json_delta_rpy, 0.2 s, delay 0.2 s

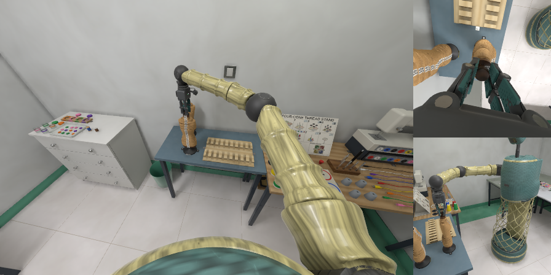R 967 -24 369, 1 0 -100, -87 49 0, 24. Base. Head -10 40. Camera 134 -16 822, 75 -14 -64, -18 -98 0

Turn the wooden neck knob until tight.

{"arm": {"rotation": {"roll": 0.4, "pitch": 0.0, "yaw": -21.4}, "grip": 0.16}}
